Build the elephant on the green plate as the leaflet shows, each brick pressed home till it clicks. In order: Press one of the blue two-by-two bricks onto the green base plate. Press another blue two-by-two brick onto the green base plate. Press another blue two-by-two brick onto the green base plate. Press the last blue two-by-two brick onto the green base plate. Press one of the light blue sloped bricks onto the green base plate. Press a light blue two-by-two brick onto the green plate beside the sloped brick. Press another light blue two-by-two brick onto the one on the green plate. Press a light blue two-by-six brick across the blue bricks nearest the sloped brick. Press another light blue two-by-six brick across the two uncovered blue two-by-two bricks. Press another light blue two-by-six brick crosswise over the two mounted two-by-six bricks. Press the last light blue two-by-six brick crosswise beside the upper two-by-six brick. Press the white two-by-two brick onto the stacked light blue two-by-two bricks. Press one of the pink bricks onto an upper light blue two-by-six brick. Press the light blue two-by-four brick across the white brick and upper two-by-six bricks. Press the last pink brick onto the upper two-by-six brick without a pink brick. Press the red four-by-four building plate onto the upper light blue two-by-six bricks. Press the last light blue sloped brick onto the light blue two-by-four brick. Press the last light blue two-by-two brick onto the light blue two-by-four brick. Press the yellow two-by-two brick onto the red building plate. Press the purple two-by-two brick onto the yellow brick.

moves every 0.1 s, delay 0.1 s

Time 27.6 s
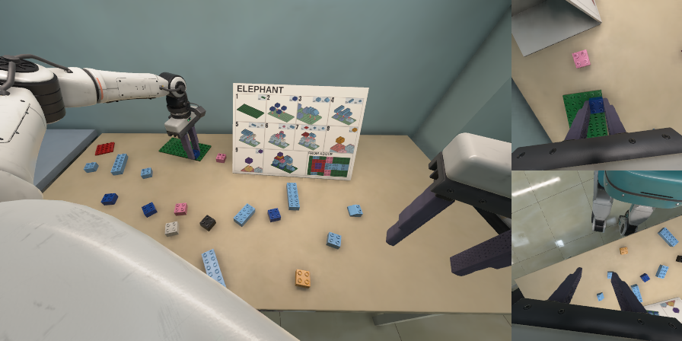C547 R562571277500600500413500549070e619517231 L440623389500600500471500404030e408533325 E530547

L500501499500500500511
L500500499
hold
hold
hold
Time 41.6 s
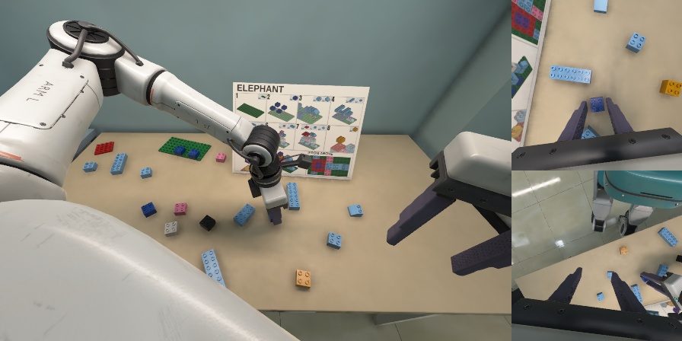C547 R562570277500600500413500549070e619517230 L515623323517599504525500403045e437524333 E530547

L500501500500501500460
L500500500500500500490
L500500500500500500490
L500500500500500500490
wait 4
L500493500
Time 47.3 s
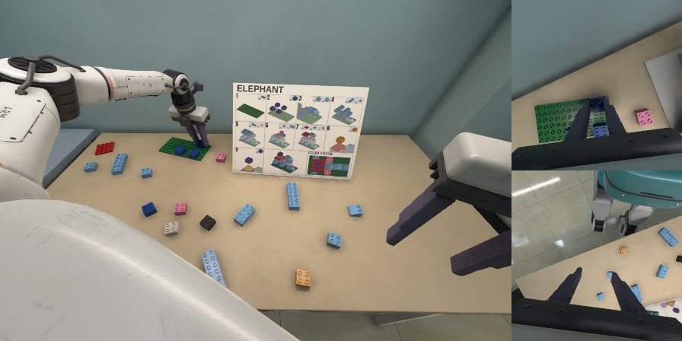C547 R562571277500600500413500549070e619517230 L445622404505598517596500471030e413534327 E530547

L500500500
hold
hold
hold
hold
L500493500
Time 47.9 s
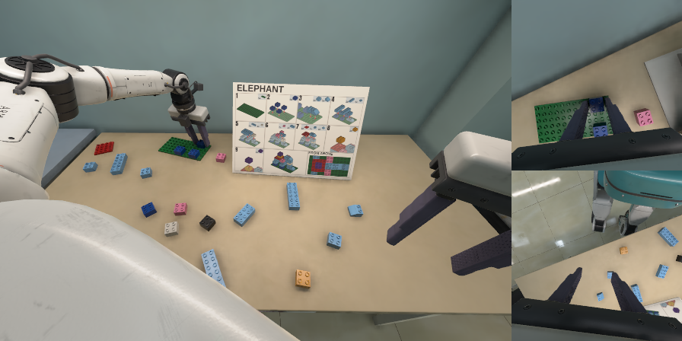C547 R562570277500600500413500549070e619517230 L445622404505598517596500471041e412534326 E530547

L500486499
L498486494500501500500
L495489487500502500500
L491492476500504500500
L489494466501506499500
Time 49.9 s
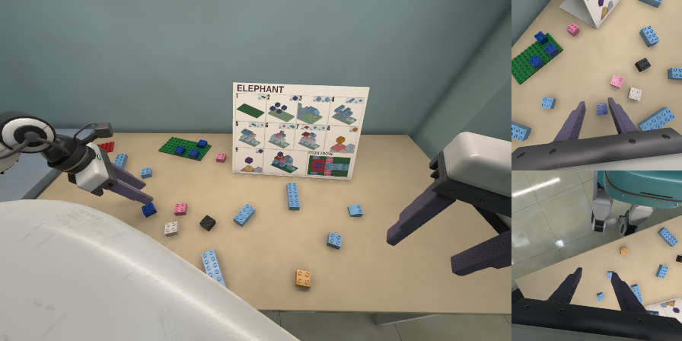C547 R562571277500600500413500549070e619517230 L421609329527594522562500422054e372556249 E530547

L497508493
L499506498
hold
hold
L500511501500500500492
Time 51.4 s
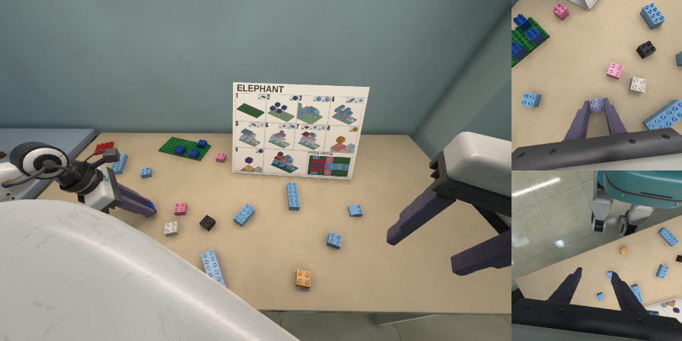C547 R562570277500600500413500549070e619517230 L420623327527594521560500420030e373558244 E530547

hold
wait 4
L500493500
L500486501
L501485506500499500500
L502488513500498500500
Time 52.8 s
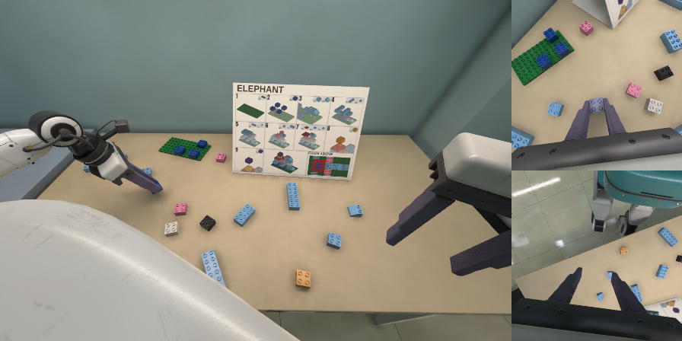C547 R562571277500600500413500549070e619517230 L423615348525594524571499430030e371554265 E530547

L505494551501488500500e506485545
L504495552501488500500e509481545
L504496552501487500500e513478546
L505497551500487501500e516473545
L505498551500488501500
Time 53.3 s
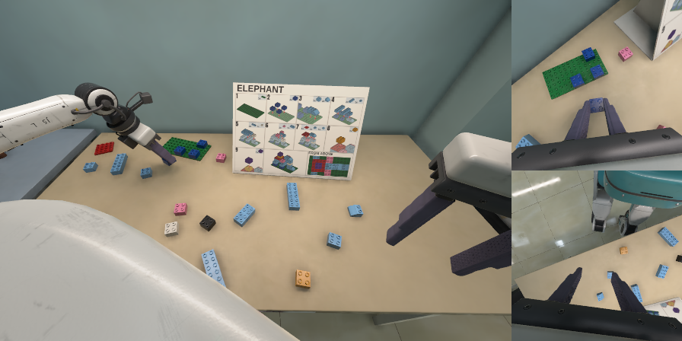C547 R562571277500600500413500549070e619517230 L425612374519594528584499446030e375545286 E530547

L506499551501488500500
L506499551501488500500
L506500547501489500500e531486538
L506501541501491500500e529495531
L504504532501494500500e525499524
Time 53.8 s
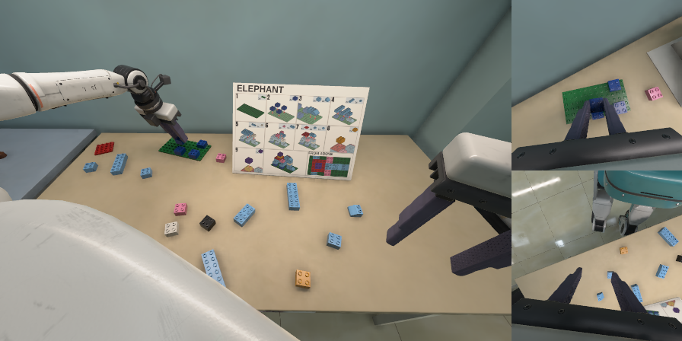C547 R562571277500600500413500549070e619517230 L428612403512594532594499467030e393533313 E530547

L503506523500496500500e521499518
L501509512
L500511504501499500500
L499508500
hold
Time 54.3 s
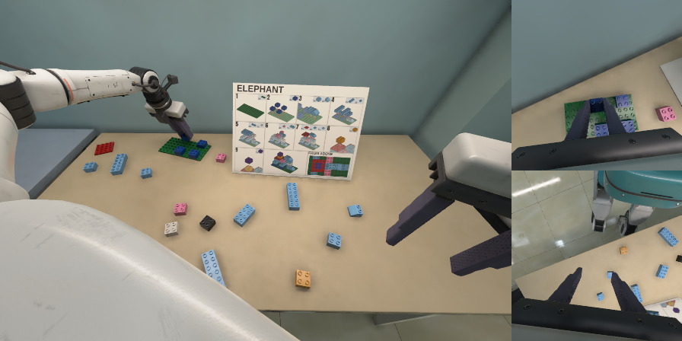C547 R562571277500600500413500549070e619517230 L429616409511594533596499471030e399533318 E530547

hold
hold
L501504500500500501500
L501508500
L501509500
L500507500
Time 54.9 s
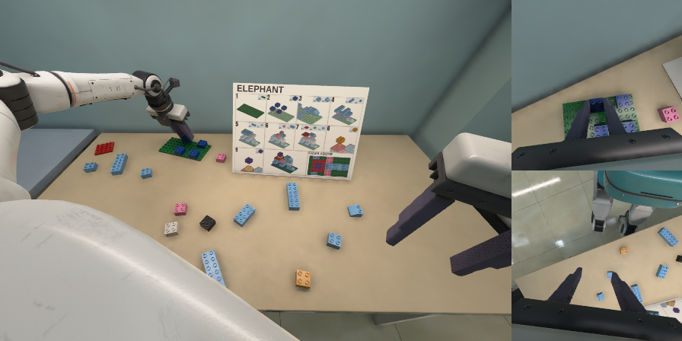C547 R562571277500600500413500549070e619517230 L429618409510594533596500471030e400533318 E530547

L500505500
L500503500
L500502500
L500502500
L500502500
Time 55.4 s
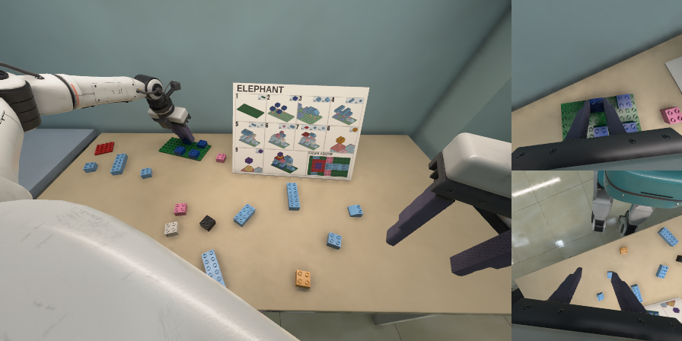C547 R562571277500600500413500549070e619517230 L429621409510594533596500471030e400534319 E530547

L500502500
L500504500
L500507500
L500510500499500500500
L500511500
hold
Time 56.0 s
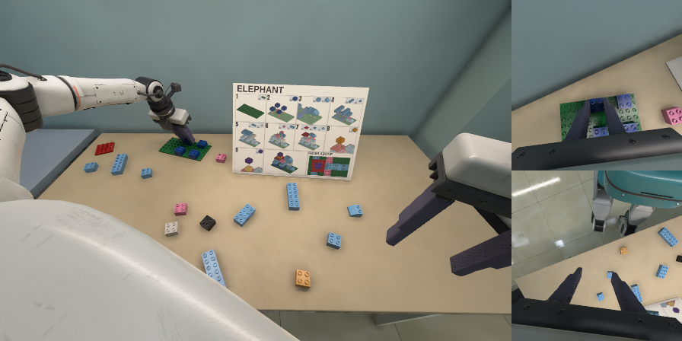C547 R562571277500600500413500549070e619517230 L429622410510594533596500471030e401535320 E530547

L499509499
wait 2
L500505499
L500501500500500500511
L500500500
hold
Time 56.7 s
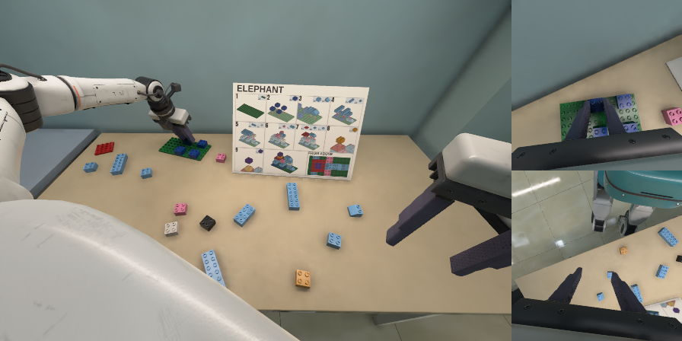C547 R562571277500600500413500549070e619517230 L429622409510594533596500471031e400535319 E530547

hold
hold
hold
L500493500
L499486499
L495485494500498500500
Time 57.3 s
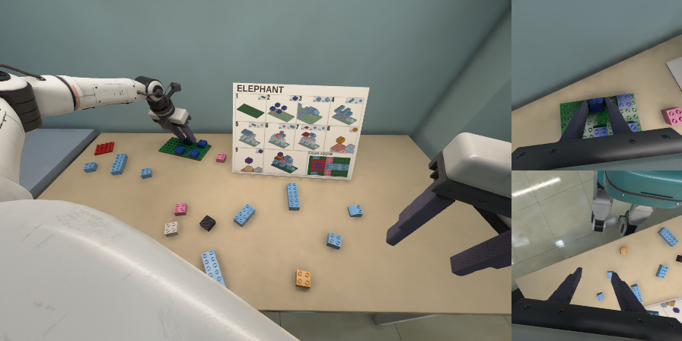C547 R562571277500600500413500549070e619517230 L429621409510594533596500471041e400534319 E530547

L489488488499496500500
L481491480500494500500
L474493472500492500500
L469494465499490500500
L467494463499489500500
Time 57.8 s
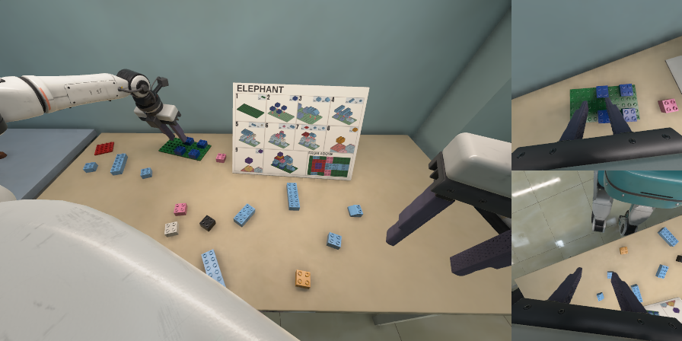C547 R562571277500600500413500549070e619517230 L421614400507594534598500480041e390534309 E530547

L466495461500488500500
L466496461499487500500e477520458
L465497461499486500500e480520458
L466498461499485500513e484519458
L465499460498485500500
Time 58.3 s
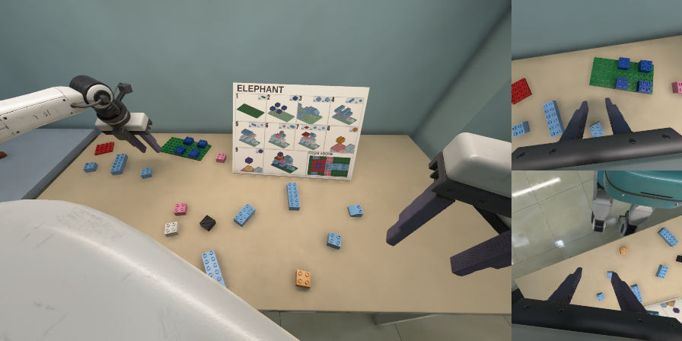C547 R562571277500600500413500549070e619517230 L403611379499594535600500503041e375543287 E530547

L466499461499485500500
L465500461499485500500e493513459
L465499461499485500500e496513460
L466499461499485500500e498510461
L466499461499485500500e500509461
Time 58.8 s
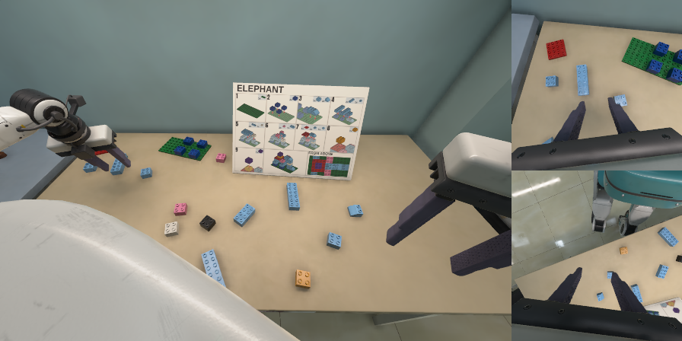C547 R562571277500600500413500549070e619517230 L384611357490594532595500531054e371551264 E530547

L465499461500486500500e503509461
L465499462500486500500e504505461
L467499463500487501500e505502466
L469499465500489501500e507504469
L473499470500491500500e507503475
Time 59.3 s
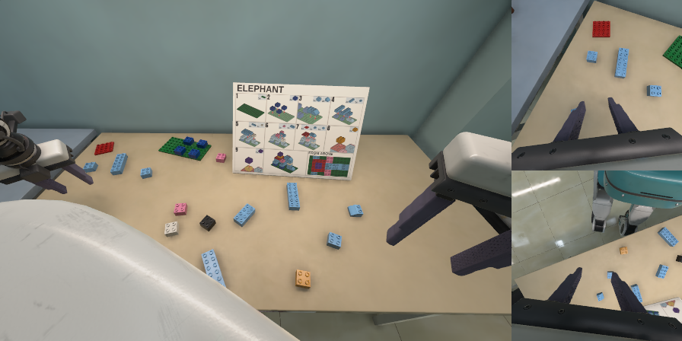C547 R562571277500600500413500549070e619517230 L366610336482594529583499555054e372555242 E530547

L478501477499493500500e505501481
L487505486499496500500
L495508493499498500500
L498506498
hold
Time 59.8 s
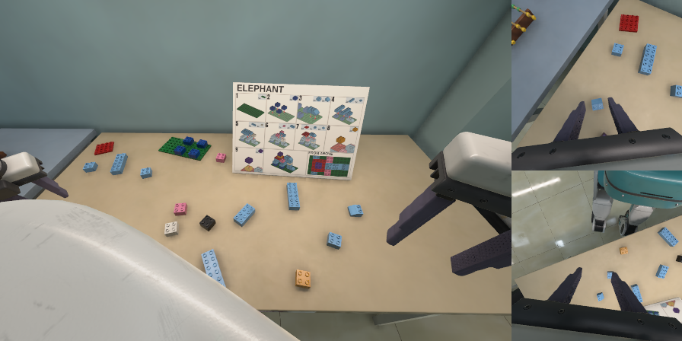C547 R562571277500600500413500549070e619517230 L356611325479594526577500564054e375556233 E530547

hold
hold
L501511499500498501492
L501521498500496501500e501500496
L501523498501496500500e499492498
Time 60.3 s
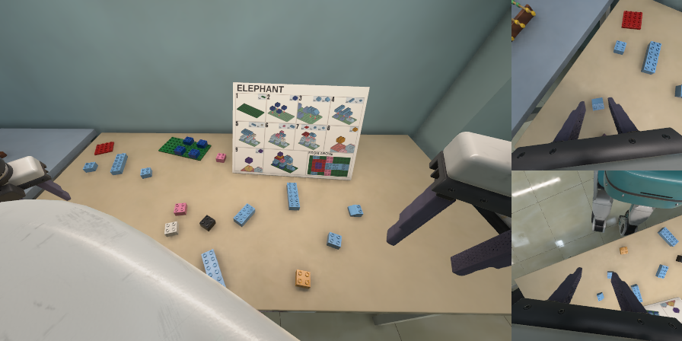C547 R562571277500600500413500549070e619517230 L356615325477594525575501566054e375556233 E530547

L500520498e497486500
L501514499e497488502
L501508500e498492501
Le498492502
L500501500500500500460
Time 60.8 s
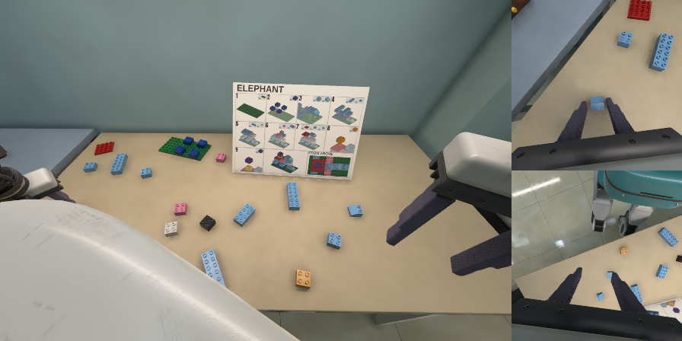C547 R562571277500600500413500549070e619517230 L356623324477594525573500568046e374551233 E530547

L500500500500500500460
L500500500500500500460
hold
hold
L500500500500500500469
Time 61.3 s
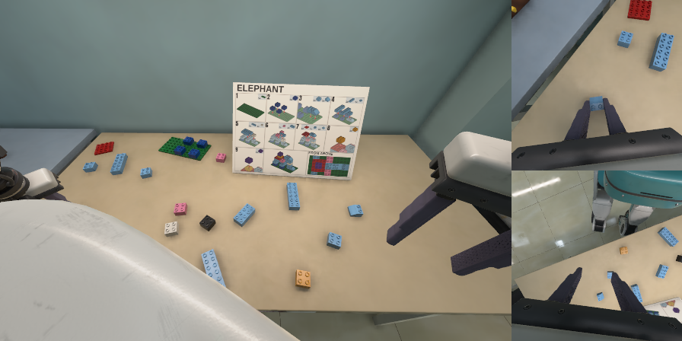C547 R562570277500600500413500549070e619517230 L356623325477594525573500568030e374550233 E530547

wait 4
L500493500e498487501
L500486501e496477503
L503485506500499500500e496484506
L508488512500498500500e496495512
L514491523500497500500
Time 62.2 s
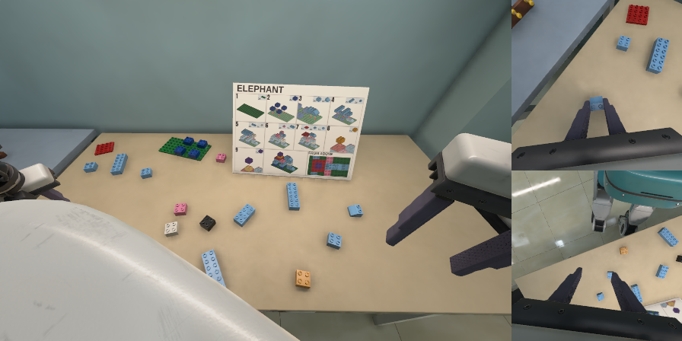C547 R562571277500600500413500549070e619517230 L357619325477594525573500568030e373544234 E530547

L520494532499495500500
L525495540500493500500
L527495544500492500500e496501553
L528496544500492500500e500500555
L529496544500492500500e505498557
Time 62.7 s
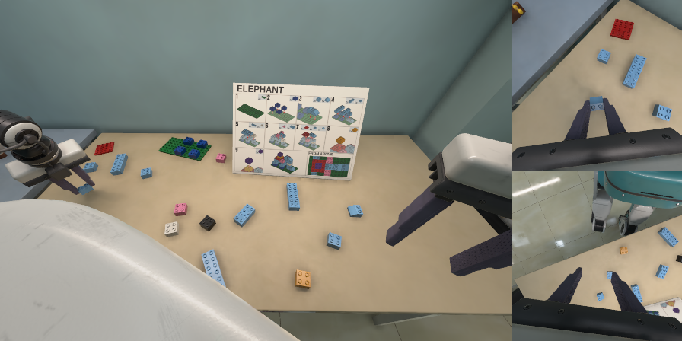C547 R562571277500600500413500549070e619517230 L369614346474594521564500577030e369543262 E530547

L529497544500492500500
L529497544501492500500
L530499543501491500500
L530499543500491500500
L529499543500491500500
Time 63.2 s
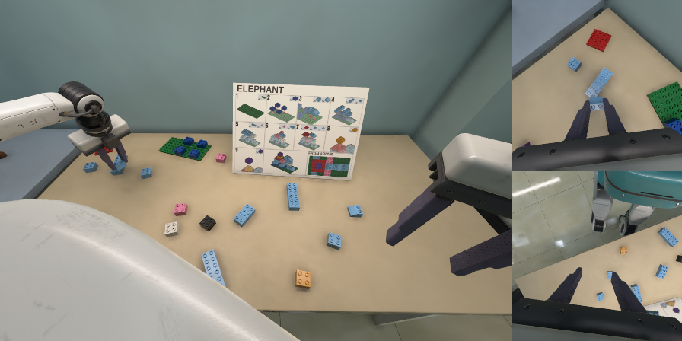C547 R562571277500600500413500549070e619517230 L384614368471594517552500585030e375540287 E530547

L529498544501491500500
L529498545501491500500
L528498544501492500500
L526498542501493500500e545496538
L523498538501494500500e546497533
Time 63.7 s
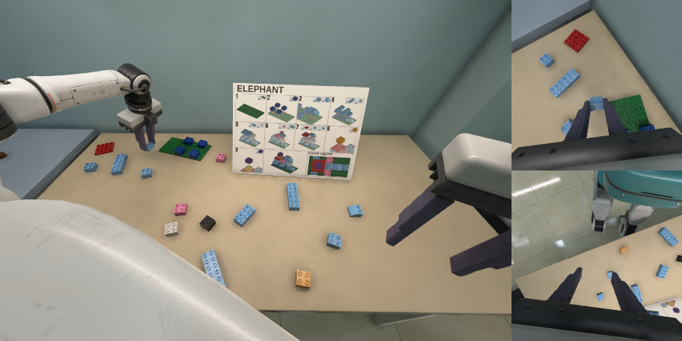C547 R562571277500600500413500549070e619517230 L399613392469594511536501593030e395536315 E530547

L518499531501496501500
L513502523501497501500
L506508512
L501511504
L500508501
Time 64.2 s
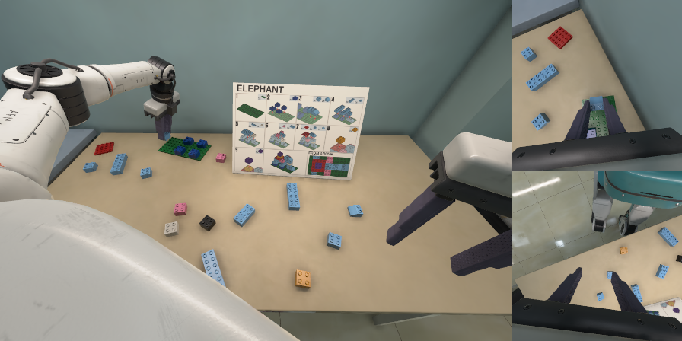C547 R562571277500600500413500549070e619517230 L408615406467594509529501596030e415537328 E530547

hold
L500500500
hold
hold
hold
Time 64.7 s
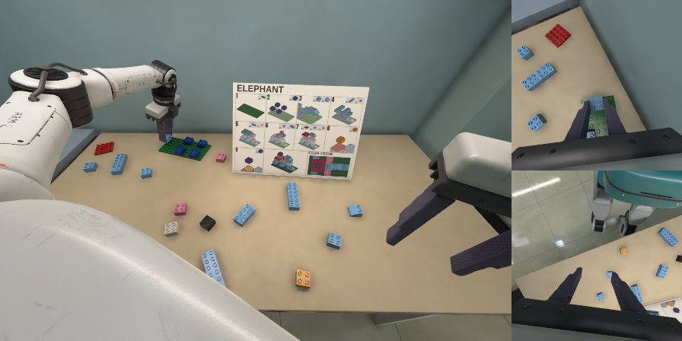C547 R562571277500600500413500549070e619517230 L408616406467594510529500596030e415538328 E530547

L500504500500499499500
L501509500
L501510500
L501507500
L500504500
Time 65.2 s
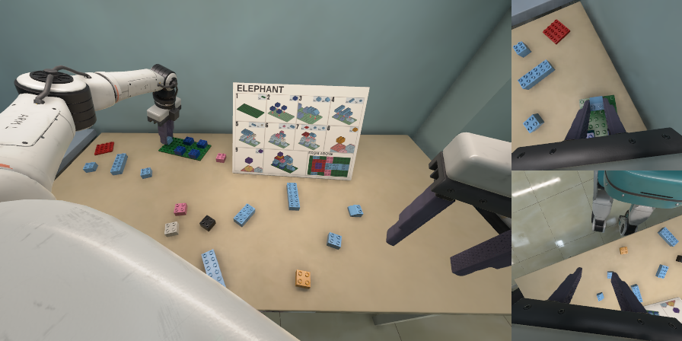C547 R562571277500600500413500549070e619517230 L408619406468594509528500596030e416539328 E530547

L500503500
L500502500
L500502500
L500502500
L500503500
L500506500
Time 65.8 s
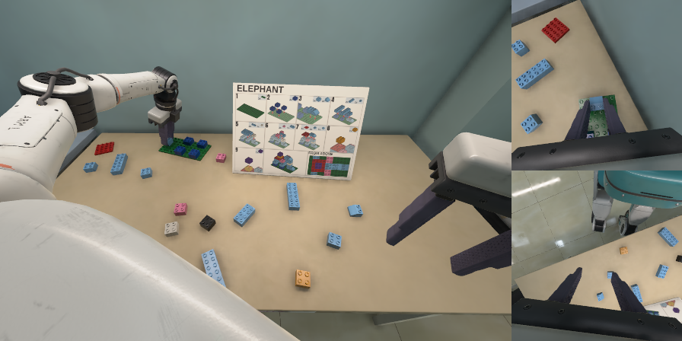C547 R562571277500600500413500549070e619517230 L408620407468594510528500596030e416540328 E530547

L500509500
L500511500
L500513500
L500514500
hold
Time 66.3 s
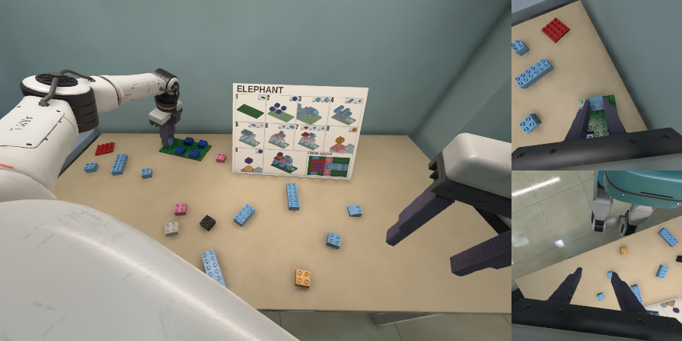C547 R562571277500600500413500549070e619517230 L408622407467594510528499596031e416541329 E530547

hold
hold
L499505500
L500501500500500500511
L500500500
hold
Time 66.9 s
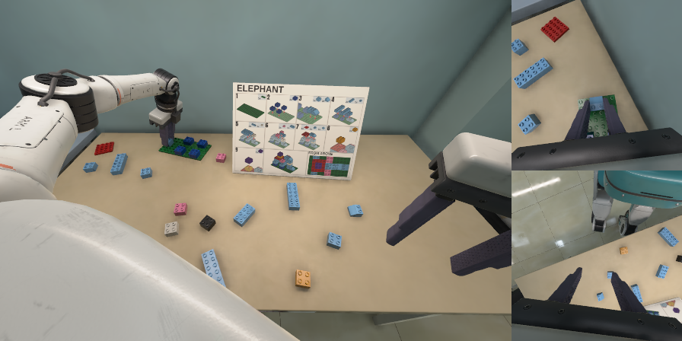C547 R562571277500600500413500549070e619517230 L408621407467594510528499596030e416540328 E530547

hold
hold
hold
L500492500
L500485499
L499481493500498500500
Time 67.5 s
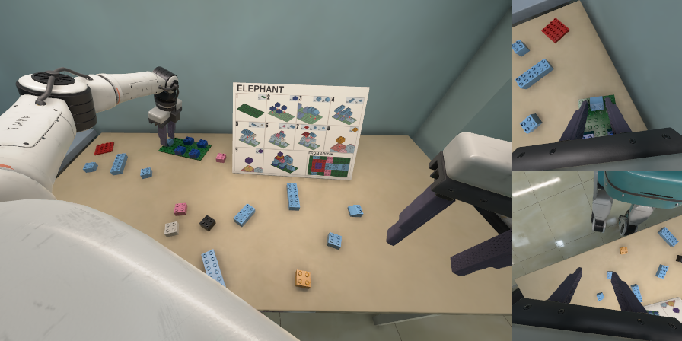C547 R562571277500600500413500549070e619517230 L408618406467594510528499596041e415539328 E530547

L497481486500494500500
L495481475500490499500
L494483465499485499513
L492490457499481500500
L492497451499478500500
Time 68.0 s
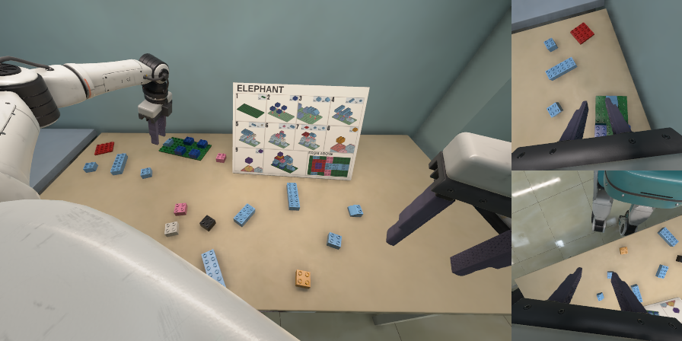C547 R562571277500600500413500549070e619517230 L406609394467594504510499599041e405534322 E530547

L492500449499477500500
L493501450499477500500
L495501457499481500500
L496501466498485500500
L498505479498490500500
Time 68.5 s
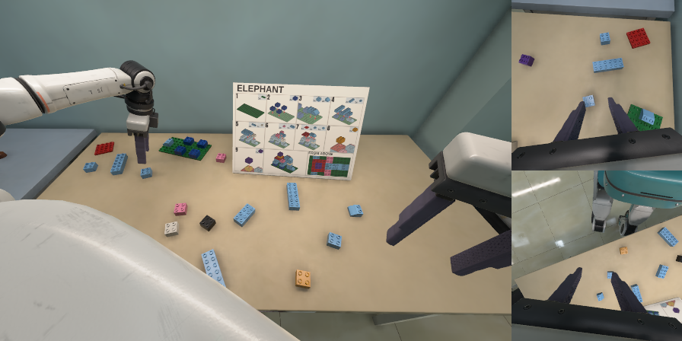C547 R562571277500600500413500549070e619517230 L403609369467594492473499596054e390535310 E530547

L499508490499495500500
L500506496
hold
L500501500
hold
hold
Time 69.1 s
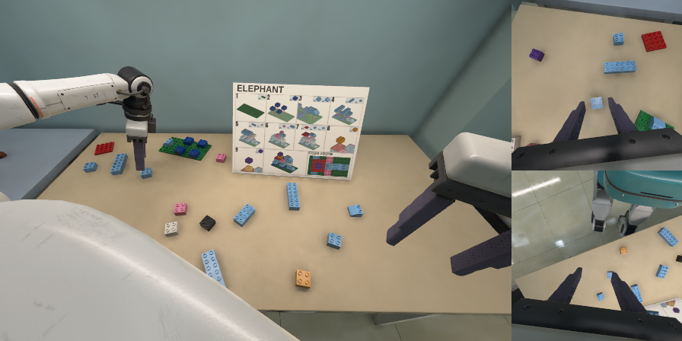C547 R562571277500600500413500549070e619517230 L403612365468594488466500594054e388536308 E530547

hold
L500511499500500500492
L500521498
L500523498
L501520499
